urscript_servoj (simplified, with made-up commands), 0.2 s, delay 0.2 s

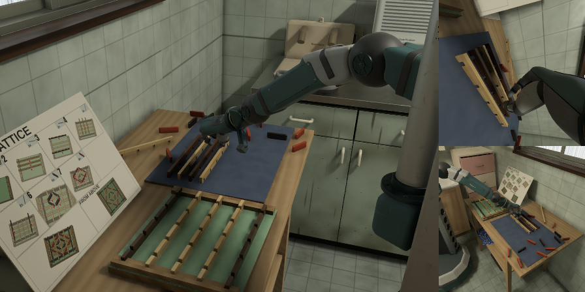R joints -91 76 52 -3 -42, 58 808 78, 39 39 -83, -54 83 14, 3, tips 15 34 124, 16 61 125, 6 43 74. Torso joints 694. Base. Camera -672 -101 662, 57 69 -45, 78 -63 1
servoj([-1.5868, 1.3332, 0.9113, -0.0519, -0.7256])
rq_move(246)
set_thumb([0.015, 0.034, 0.124])
set_index([0.016, 0.061, 0.125])
set_middle([0.006, 0.043, 0.074])
set_torso([0.694])
set_base([0.000, 0.000, 0.0000])

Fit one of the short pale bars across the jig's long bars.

servoj([-1.5869, 1.4333, 0.8322, -0.0733, -0.7257])
rq_move(245)
